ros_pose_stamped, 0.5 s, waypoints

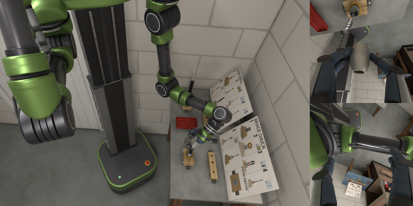R 212 -266 1704, 0 0 -100, 100 0 0, 126, tips 0 -75 146, 12 74 147, -12 74 147. L 446 216 1074, -35 -30 -89, 65 -76 0, 35, tips 0 25 144, 12 -27 146, -12 -28 146. Camera 796 -236 2034, -53 34 -78, 49 87 4
right_pose: {position: {x: 0.2123, y: -0.2659, z: 1.7045}, orientation: {x: -0.707, y: -0.707, z: 0.000, w: 0.001}}
right_gripper: {position: 0.1261}
right_thumb: {thumb_x: 0.0000, thumb_y: -0.0748, thumb_z: 0.1456}
right_index: {index_x: 0.0115, index_y: 0.0736, index_z: 0.1467}
right_middle: {middle_x: -0.0115, middle_y: 0.0736, middle_z: 0.1467}
left_pose: {position: {x: 0.4462, y: 0.2162, z: 1.0741}, orientation: {x: 0.910, y: 0.338, z: -0.223, w: 0.084}}
left_gripper: {position: 0.0353}
left_thumb: {thumb_x: 0.0000, thumb_y: 0.0251, thumb_z: 0.1444}
left_index: {index_x: 0.0115, index_y: -0.0270, index_z: 0.1463}
left_middle: {middle_x: -0.0115, middle_y: -0.0276, middle_z: 0.1461}

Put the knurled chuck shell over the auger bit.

right_pose: {position: {x: 0.2127, y: -0.2651, z: 1.7046}, orientation: {x: -0.707, y: -0.707, z: 0.000, w: 0.001}}
left_pose: {position: {x: 0.4473, y: 0.2642, z: 1.0393}, orientation: {x: 0.852, y: 0.467, z: -0.210, w: 0.104}}
left_gripper: {position: 0.0204}
left_thumb: {thumb_x: 0.0000, thumb_y: 0.0019, thumb_z: 0.1363}
left_index: {index_x: 0.0115, index_y: -0.0043, index_z: 0.1392}
left_middle: {middle_x: -0.0115, middle_y: -0.0062, middle_z: 0.1391}
